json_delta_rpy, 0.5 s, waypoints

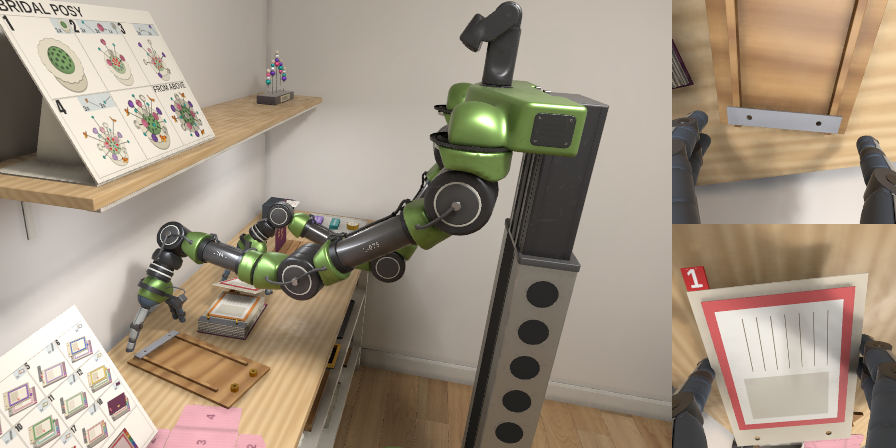R 633 -121 56, 4 35 -94, -100 1 -3, 126, tips 0 -73 145, 12 73 147, -12 73 146. L 753 167 56, 7 -2 -100, 26 96 0, 126, tips 0 79 144, 12 -78 145, -12 -77 145. Base. Camera 155 1094 760, 17 -92 -36, -98 -20 6

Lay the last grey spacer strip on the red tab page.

{"right": {"position": {"x": 0.2, "y": 16.8, "z": 8.3}, "rotation": {"roll": -11.8, "pitch": 1.3, "yaw": 0.4}, "grip": 0.91, "thumb": {"thumb_x": 0.0, "thumb_y": 6.9, "thumb_z": 2.8}, "index": {"index_x": 0.0, "index_y": -6.2, "index_z": 2.0}, "middle": {"middle_x": 0.0, "middle_y": -6.2, "middle_z": 2.1}}, "left": {"position": {"x": 0.0, "y": 0.3, "z": 0.0}, "thumb": {"thumb_x": 0.0, "thumb_y": -0.1, "thumb_z": 0.0}, "index": {"index_x": 0.0, "index_y": -0.3, "index_z": -0.1}, "middle": {"middle_x": 0.0, "middle_y": 0.4, "middle_z": 0.4}}, "base": {"forward": 0.0, "left": -0.1, "turn_left": 0.0}}
